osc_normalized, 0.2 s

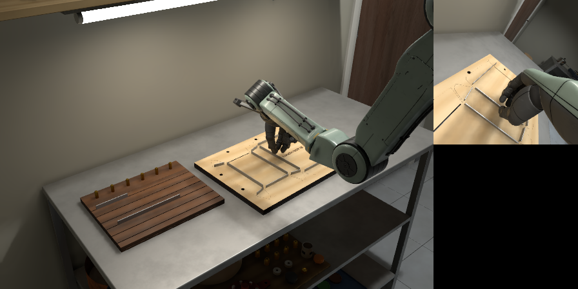R 609 -92 61, 0 0 -100, 15 -99 0, 6, tips 20 44 147, 30 69 149, 8 70 148, -13 49 76. Camera -299 771 798, 71 -49 -50, -57 -82 -1

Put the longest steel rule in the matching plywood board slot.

[0.002, 0.209, 0.073, -0.010, 0.004, 0.183, 0.74, -0.008, -0.055, 0.016, 0.009, 0.033, 0.009, 0.006, 0.034, 0.014, 0.000, 0.000, 0.027]
